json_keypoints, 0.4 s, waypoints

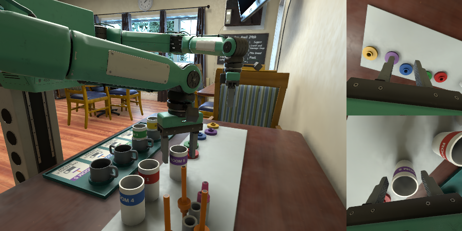R 630 -88 72, 0 1 -100, -70 -72 0, 70. L 716 251 158, 0 0 -100, 15 -99 0, 42. Base. Camera 791 -539 326, -36 89 -28, 93 38 2
{"right": {"points": [630.9, -88.9, 191.6, 661.7, -55.9, 71.7, 599.2, -120.2, 71.5]}, "left": {"points": [715.4, 251.1, 278.3, 720.4, 220.7, 158.3, 711.1, 281.6, 158.3]}, "base": [0.0, 0.0, 0.000]}

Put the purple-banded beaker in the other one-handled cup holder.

{"right": {"points": [630.7, -88.5, 191.7, 652.5, -64.9, 71.8, 608.1, -110.5, 71.6]}, "left": {"points": [715.5, 251.6, 278.2, 720.4, 221.1, 158.3, 711.1, 282.1, 158.2]}}
